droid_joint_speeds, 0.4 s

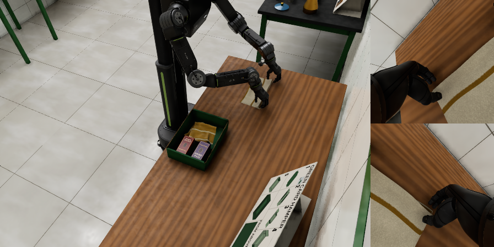R joints 30 20 -45 81 17 -70 41, 545 -119 829, -18 0 -98, 98 -1 -18, 28, tips 13 18 105, 18 59 106, 3 58 106, -11 59 103, -24 63 93. L joints 30 16 -44 79 14 -70 39, 545 97 828, -18 0 -98, -98 1 18, 29, tips 13 -18 104, 18 -59 106, 3 -61 106, -11 -60 104, -24 -63 93. Torso joints 829. Base. Camera 817 -1359 2075, -35 56 -75, 88 47 -7

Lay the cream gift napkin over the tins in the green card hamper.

[-0.04, 0.12, -0.01, 0.24, 0.03, 0.05, -0.10, 0.51, 0.000, 0.000, 0.000, 0.000, 0.000, 0.000, 0.000, 0.004, 0.000, 0.002, 0.010, -0.002, 0.001, 0.003, -0.001, -0.02, 0.10, -0.01, 0.20, 0.04, 0.06, -0.13, 0.51, 0.000, 0.000, 0.000, 0.000, 0.000, 0.000, 0.000, 0.000, 0.000, 0.002, -0.008, -0.005, 0.000, -0.002, -0.001, 0.000, 0.000, 0.000, 0.000]
